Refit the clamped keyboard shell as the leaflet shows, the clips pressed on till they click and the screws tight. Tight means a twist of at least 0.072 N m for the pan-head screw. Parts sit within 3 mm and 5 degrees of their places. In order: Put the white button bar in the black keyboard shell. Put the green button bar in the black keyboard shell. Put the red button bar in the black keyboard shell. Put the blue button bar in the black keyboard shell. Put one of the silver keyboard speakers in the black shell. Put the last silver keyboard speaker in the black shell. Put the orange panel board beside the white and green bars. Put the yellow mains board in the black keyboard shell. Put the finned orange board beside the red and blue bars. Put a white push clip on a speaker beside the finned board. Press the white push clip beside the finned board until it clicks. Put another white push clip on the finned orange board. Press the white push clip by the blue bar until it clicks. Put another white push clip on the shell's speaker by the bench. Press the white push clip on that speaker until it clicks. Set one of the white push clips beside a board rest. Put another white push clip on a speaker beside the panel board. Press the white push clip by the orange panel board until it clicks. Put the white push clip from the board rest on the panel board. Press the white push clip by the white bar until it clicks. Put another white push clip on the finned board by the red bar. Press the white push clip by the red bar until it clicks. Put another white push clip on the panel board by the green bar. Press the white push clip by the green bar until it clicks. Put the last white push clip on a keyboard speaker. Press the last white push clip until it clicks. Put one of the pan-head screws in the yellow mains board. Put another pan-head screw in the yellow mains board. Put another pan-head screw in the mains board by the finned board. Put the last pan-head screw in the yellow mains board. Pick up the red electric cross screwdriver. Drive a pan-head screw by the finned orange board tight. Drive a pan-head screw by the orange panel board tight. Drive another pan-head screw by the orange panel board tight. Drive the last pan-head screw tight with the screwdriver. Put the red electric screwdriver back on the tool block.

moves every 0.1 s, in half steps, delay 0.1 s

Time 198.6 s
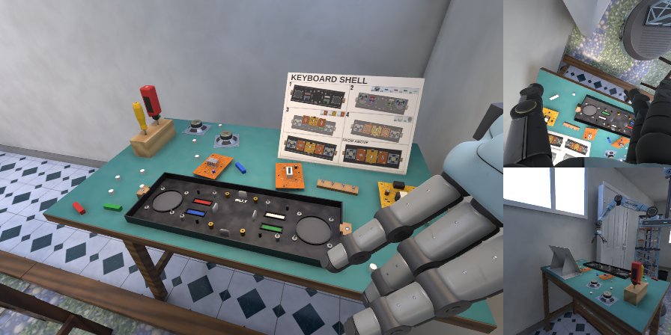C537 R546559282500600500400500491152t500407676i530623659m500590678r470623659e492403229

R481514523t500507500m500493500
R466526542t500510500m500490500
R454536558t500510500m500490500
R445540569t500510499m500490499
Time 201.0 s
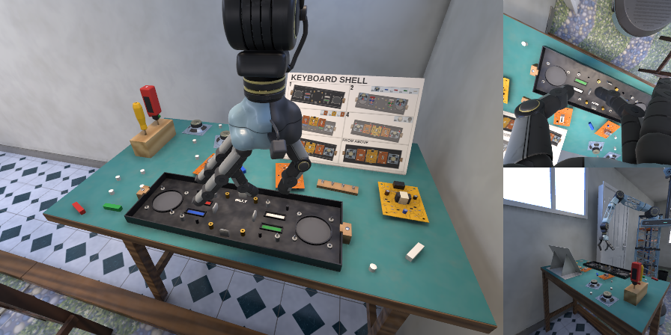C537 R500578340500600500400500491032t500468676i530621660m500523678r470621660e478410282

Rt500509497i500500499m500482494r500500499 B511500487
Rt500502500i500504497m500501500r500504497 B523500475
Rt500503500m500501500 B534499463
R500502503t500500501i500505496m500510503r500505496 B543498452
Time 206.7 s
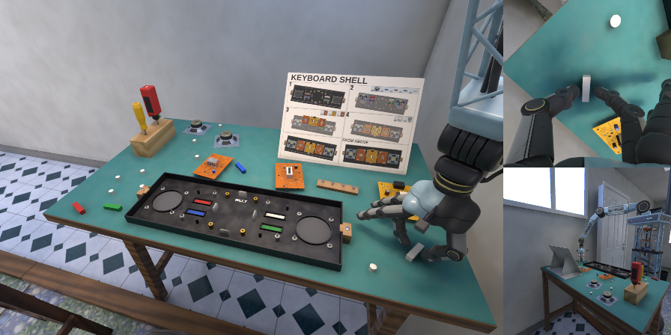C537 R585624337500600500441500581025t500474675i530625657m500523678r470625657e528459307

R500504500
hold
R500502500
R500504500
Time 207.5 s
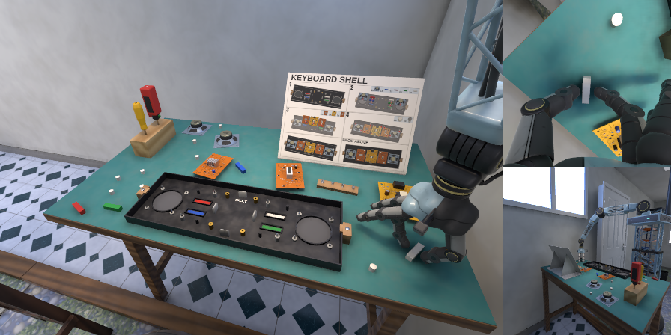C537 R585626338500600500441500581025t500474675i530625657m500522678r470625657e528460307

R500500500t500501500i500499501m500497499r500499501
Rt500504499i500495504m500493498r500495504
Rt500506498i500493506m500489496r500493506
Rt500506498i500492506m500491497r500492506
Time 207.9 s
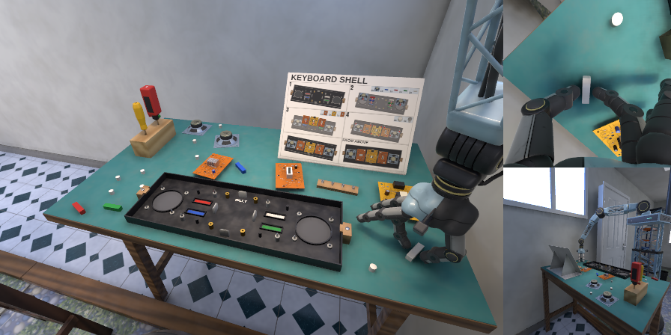C537 R585626337500600500441500581016t500477675i530621660m500516676r470621660e528460307

Rt500505499i500492506r500492506
Rt500504500i500492506m500496500r500492506
Rt500499501i500492505m500504502r500492505
R498498499i500492505m500503502r500492505
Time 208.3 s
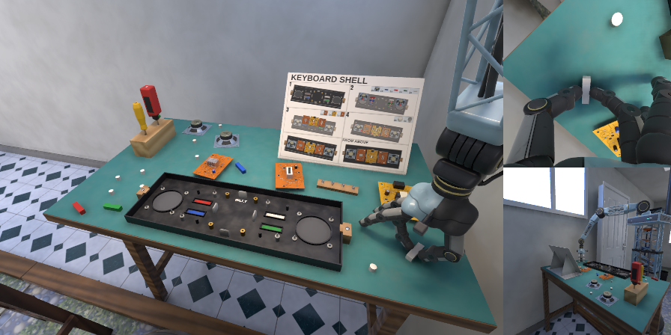C537 R585626338500600500441500581011t500479675i530611667m500514676r470611667e528460307

Rt500500501m500500501
Rt500501500i500499501m500499500r500499501
Ri500502499r500502499
Rt500502500m500499500
Ri500502499r500502499
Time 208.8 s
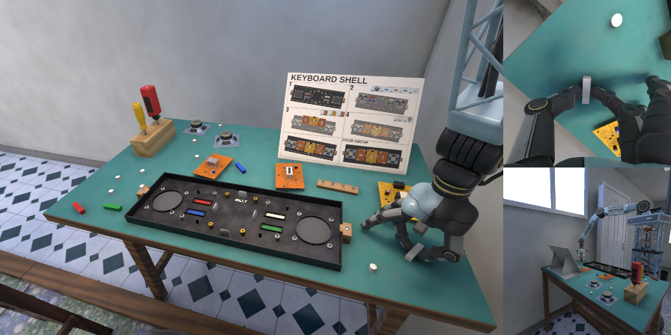C537 R585626337500600500441500581013t500479675i530608669m500515677r470608669e528460307

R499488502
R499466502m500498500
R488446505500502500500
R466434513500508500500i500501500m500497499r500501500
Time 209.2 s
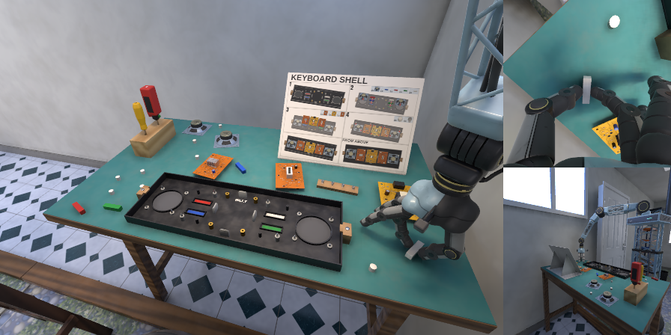C537 R585621338500600500442500581012t500480675i530610668m500515677r470610668e528453307

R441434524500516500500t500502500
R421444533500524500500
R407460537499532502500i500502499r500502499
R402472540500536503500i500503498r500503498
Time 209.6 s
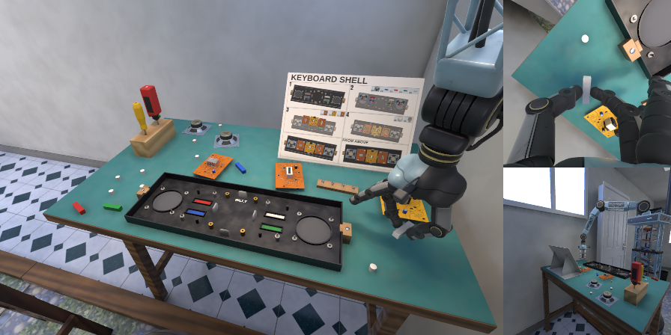C537 R571608343501600500454500589011t500480676i530611668m500515677r470611668e525434317

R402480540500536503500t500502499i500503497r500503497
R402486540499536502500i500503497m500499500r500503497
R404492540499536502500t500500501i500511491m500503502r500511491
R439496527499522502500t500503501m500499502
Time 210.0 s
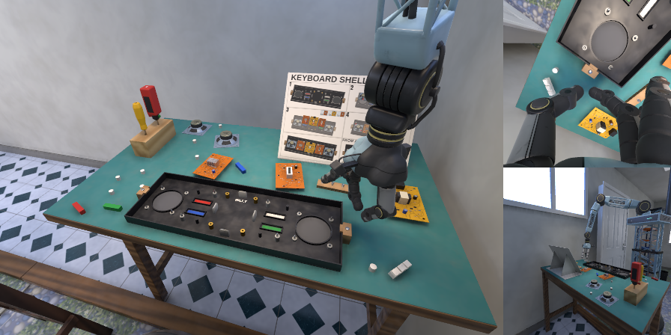C537 R549604352501600500480500598007t500482675i530611668m500513676r470611668e518424334

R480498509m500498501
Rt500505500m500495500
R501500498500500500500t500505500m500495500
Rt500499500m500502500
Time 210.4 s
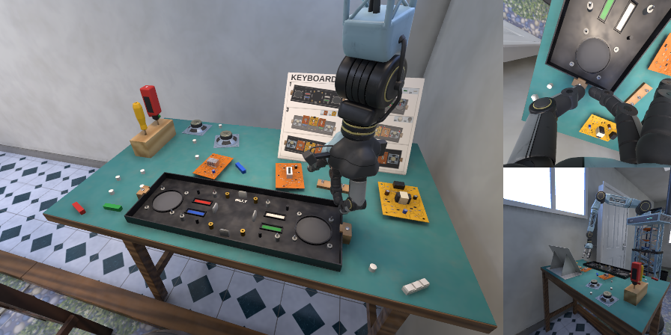C537 R544604354500600500487500599002t500485676i530623658m500511678r470623658e517423337

R508500491500502500500t500495500m500507500
R522500474500508500500t500491500m500510500
R531500463500518500500t500489500i500501499m500511500r500501499
R533500463500526500500t500488500m500511500
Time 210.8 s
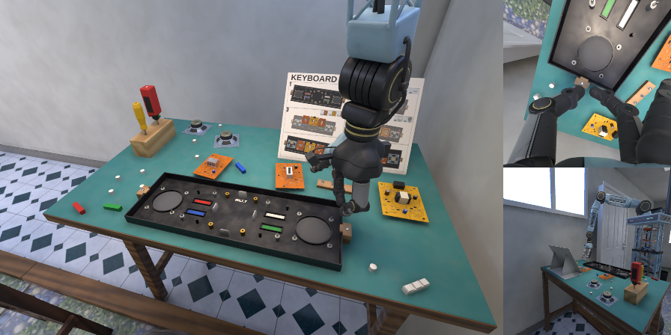C537 R547604350501600500491500600013t500481676i530624658m500517678r470624658e518423333

R531500466500532500500t500488500m500512500
R527500468500536500500t500488500i500502498m500512500r500502498
R526500469500536500500t500488500m500512500
R526498472500534500500t500487500m500512500
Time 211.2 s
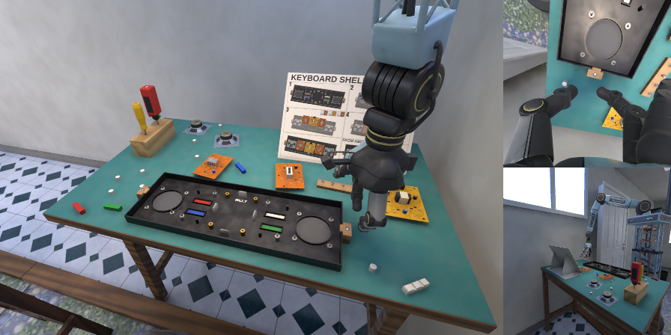C537 R553604343500600499516501599041t500467676i530623658m500531678r470623658e520425328

R526498472500534500500t500490500m500509500
R524500471500536500500m500506500
R524500471501536498500
R524500471501536498500t500498500
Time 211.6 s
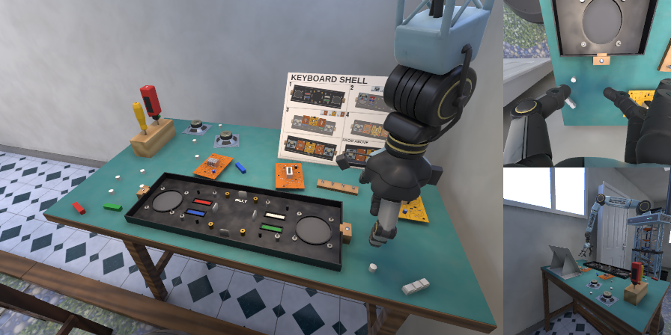C537 R559604337500600500542500591061t500457676i530623659m500542678r470623659e521426324

R524502471500536500500
R524502471500534500500
R524504471500534500500
R526506469500536500500
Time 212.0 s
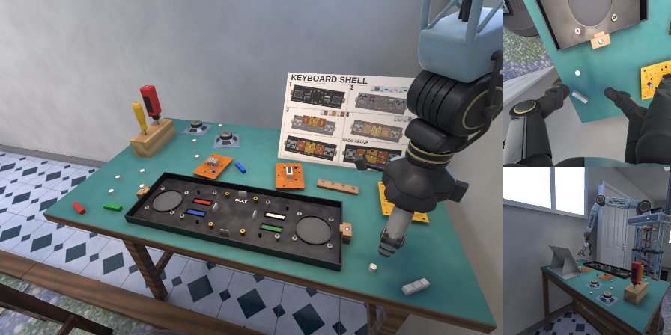C537 R565604330500600500565500576063t500456676i530623659m500542678r470623659e523428321

R524508471500536500500
R523510472500536500500
R522514474501536498500
R522518474501534498500
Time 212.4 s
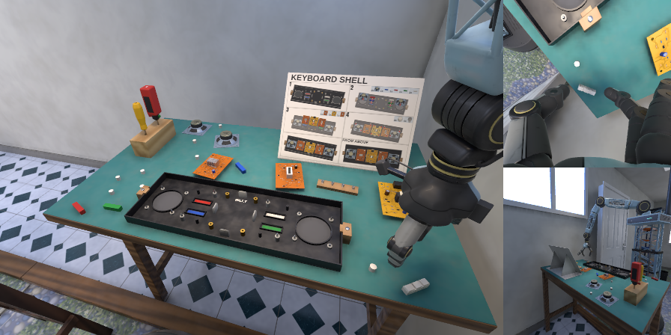C537 R570606324500600500584500555063t500456676i530623659m500542678r470623659e524432318

R522528474500534500500
R523538475500532500500
R517544483498522499500
R510542488498512499500
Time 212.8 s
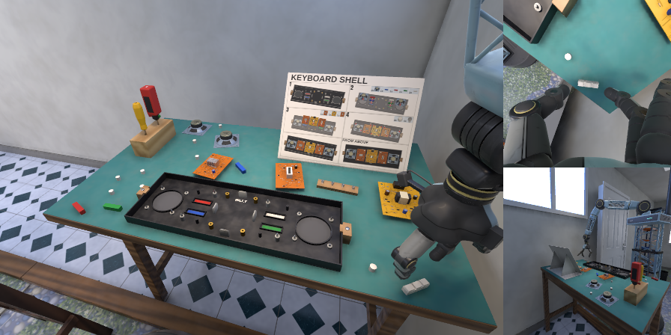C537 R575613319499600500595500533063t500456676i530623659m500542678r470623659e526441317

R503530497
R498512499
hold
hold
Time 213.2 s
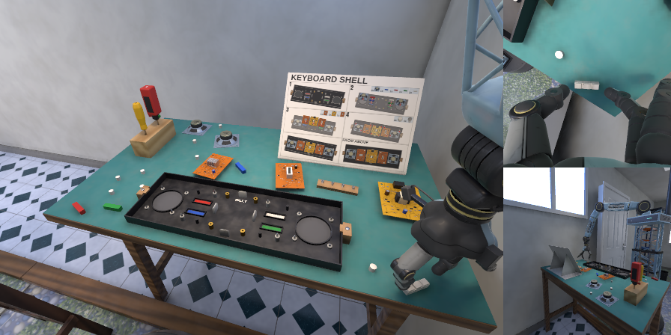C537 R576618317500600500596501530063t500456676i530623659m500542678r470623659e526444317

R501506496513500503500e509508445
R500512490528500507500
R503514481534500510500e513530365
R502512486536500509500e506540370
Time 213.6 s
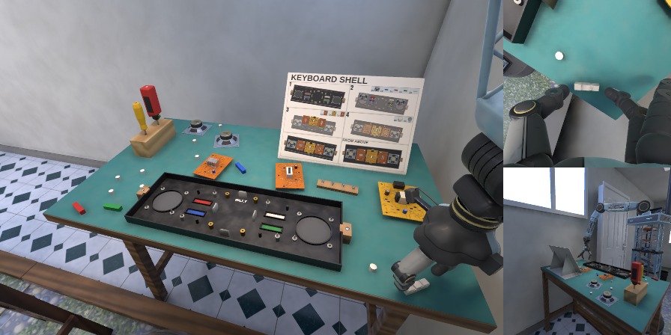C537 R576620317496599512596500530063t500456676i530623659m500542678r470623659e528448299

R502514494536502509500
R501516493536502509500
R500520490526500506500
R501522493513500503500
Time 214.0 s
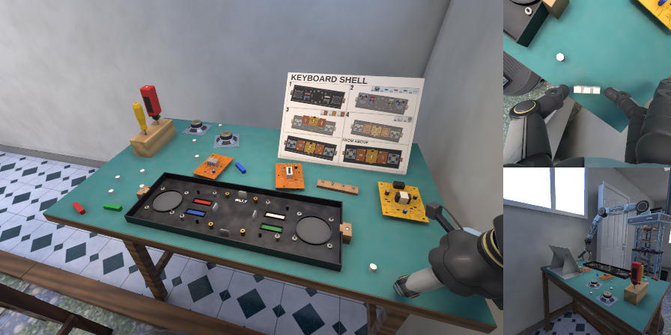C537 R576623315490593536596500529063t500456676i530623659m500542678r470623659e528459278

R500514500
R499504502503502500500
hold
Rt500502500i500502498m500498500r500502498
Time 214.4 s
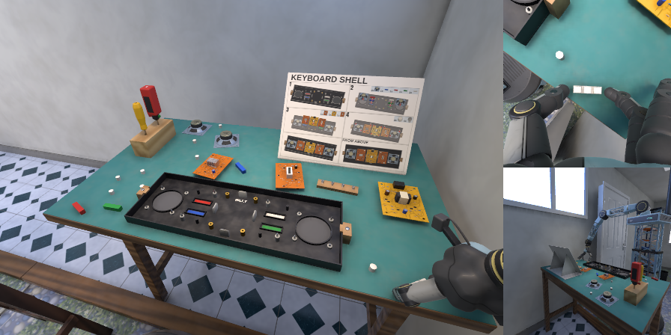C537 R576625315489591539596499529063t500456676i530623659m500542678r470623659e527462276

Rt500505500m500495500
hold
R500502500t500505500m500495500
Rt500505500m500495500
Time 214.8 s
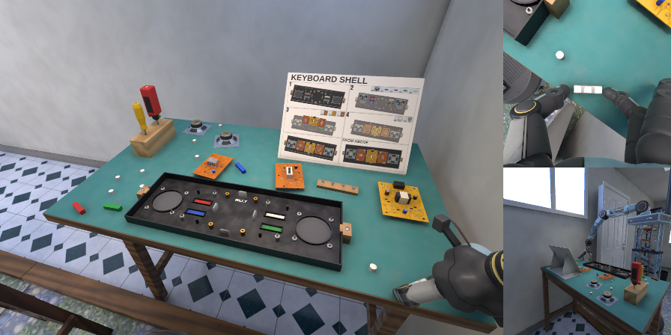C537 R576625315489591539596500529057t500458676i530622659m500538678r470622659e527462276

Rt500505500m500495500
Rt500505500m500495500
Rt500506500m500495500
Rt500502500m500499500
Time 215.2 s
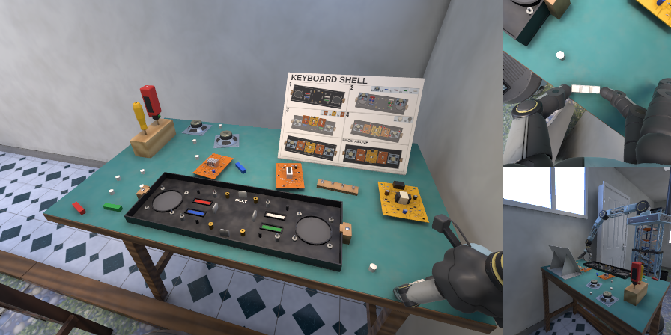C537 R576625315488591539596500529050t500459676i530622659m500533678r470622659e527462276

Rt500504499i500500499m500496499r500500499
Ri500498502r500498502
Rt500505499i500497502m500495499r500497502
Ri500498501r500498501
hold
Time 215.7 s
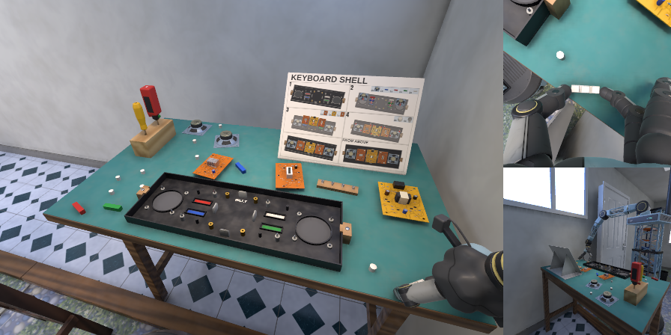C537 R576625315488591539596500529050t500459676i530617664m500532678r470617664e527462276

Ri500502499r500502499
R502502501498500499500
R500500503490500497500
R501496506481498492500
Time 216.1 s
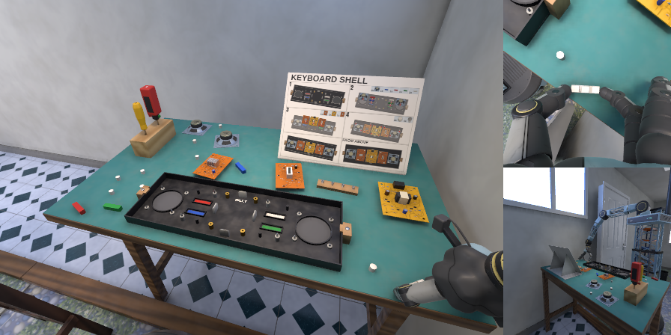C537 R576625315488592538596500528050t500459676i530616665m500532678r470616665e528460278

R498494509475498490500i500499500r500499500
R498494509472500490500
R498494506472500493500i500498502r500498502
R499494507472500493500i500495503r500495503
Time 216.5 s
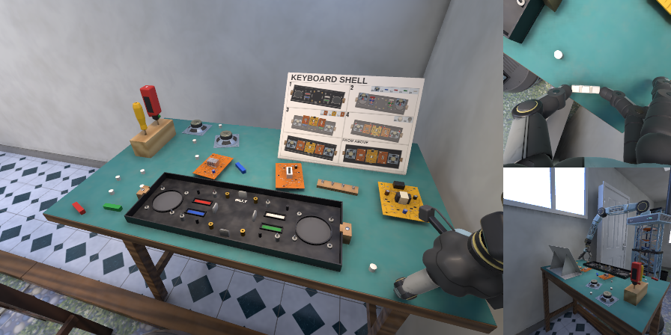C537 R576625316495598521596499529049t500460676i530615665m500533678r470615665e529453296

R499496507472500493500
R498498509472500493500i500498501r500498501
R499498507471500491500i500499500r500499500
R496498507472498490500
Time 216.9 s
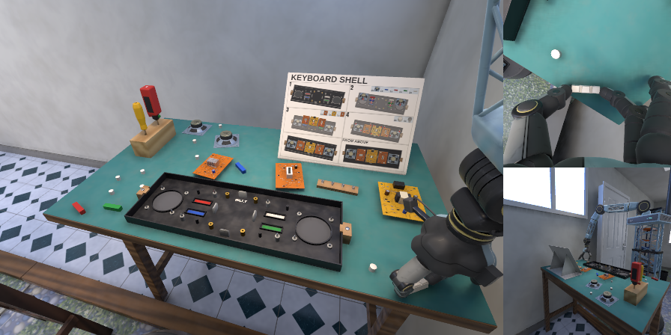C537 R576624317500600502596500529049t500460676i530611667m500533678r470611667e526450319

R498498509474498491500
R499498507472500493500
R499500507471500491500
R498500509471500491500
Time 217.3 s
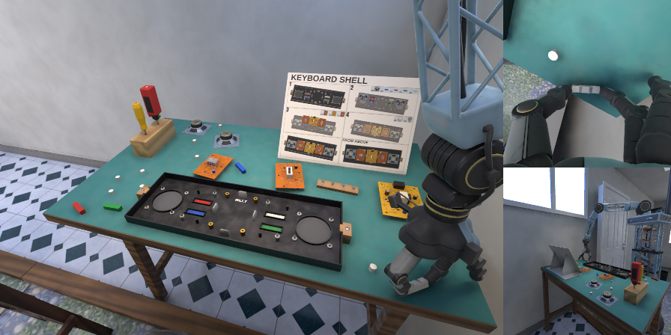C537 R576624317506598483596499529049t500460676i530610668m500533678r470610668e518454344

R496500507471500491500
R499500507471500491500
R498502509472498493500
R498502509475498492500
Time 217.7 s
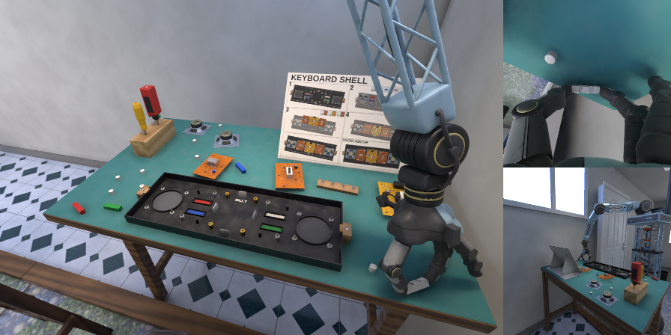C537 R575624318511592464596500529049t500460676i530610668m500533678r470610668e506465367

R499502504482500493500
R500504503493500496500
R500504500502500501500
R498504499506500502500
